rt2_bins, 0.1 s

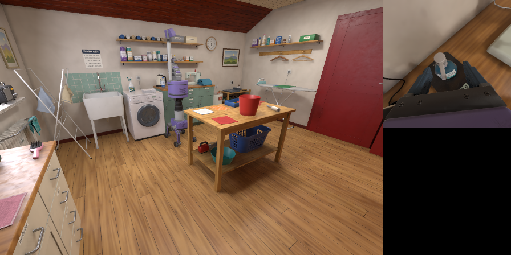R 794 -277 270, 59 -44 -67, -60 -80 0, 76. Base. Camera -2442 1222 553, 79 -48 -38, -52 -85 -1

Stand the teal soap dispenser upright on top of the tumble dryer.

0 119 132 132 128 128 129 49 128 128 128
